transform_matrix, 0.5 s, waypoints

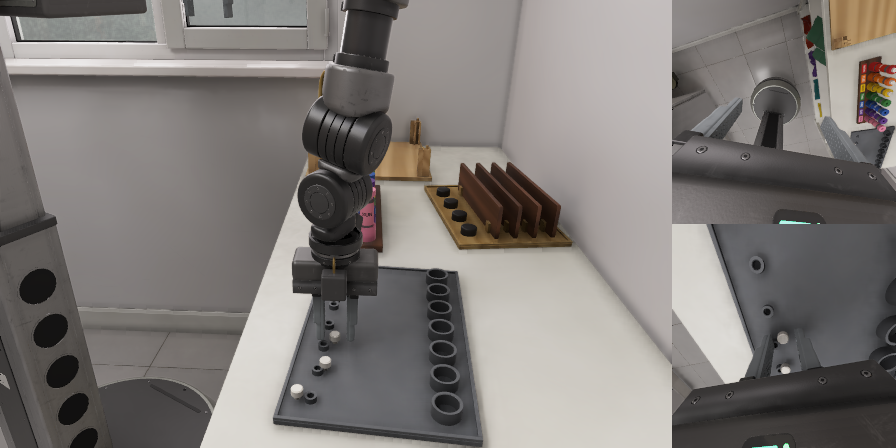R 25 -601 31, 0 0 -100, 47 -88 0, 31. L 457 10 418, 0 0 -100, 0 -100 0, 110. Camera -478 -911 473, 77 47 -42, 52 -85 0
right matrix: 0.883 0.470 0.000 0.025 0.470 -0.883 0.000 -0.601 0.000 0.000 -1.000 0.031; gripper: 0.031
left matrix: 1.000 0.000 0.000 0.457 0.000 -1.000 0.001 0.010 0.000 -0.001 -1.000 0.418; gripper: 0.110

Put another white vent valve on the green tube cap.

right matrix: 0.883 0.469 0.000 0.024 0.469 -0.883 -0.001 -0.601 -0.001 0.000 -1.000 0.031; gripper: 0.000
left matrix: 1.000 0.000 0.000 0.457 0.000 -1.000 0.000 0.010 0.000 0.000 -1.000 0.418
